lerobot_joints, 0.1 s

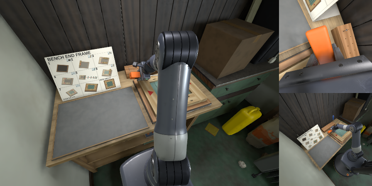R joints 18 39 85 45 35 -137, 628 -92 119, 55 25 -80, 84 -15 53, 42. Torso joints 507. Base. Head -20 49. Camera 15 126 680, 62 -23 -75, -35 -94 0
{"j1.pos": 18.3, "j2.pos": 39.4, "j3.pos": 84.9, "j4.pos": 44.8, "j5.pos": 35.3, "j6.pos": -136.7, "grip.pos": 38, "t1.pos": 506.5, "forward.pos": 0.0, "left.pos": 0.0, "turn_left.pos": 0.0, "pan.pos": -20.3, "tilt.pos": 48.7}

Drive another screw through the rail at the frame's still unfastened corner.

{"j1.pos": 20.2, "j2.pos": 40.4, "j3.pos": 83.9, "j4.pos": 45.3, "j5.pos": 36.4, "j6.pos": -138.7, "grip.pos": 29, "t1.pos": 506.6, "forward.pos": 0.0, "left.pos": -0.2, "turn_left.pos": 0.0, "pan.pos": -20.2, "tilt.pos": 48.6}
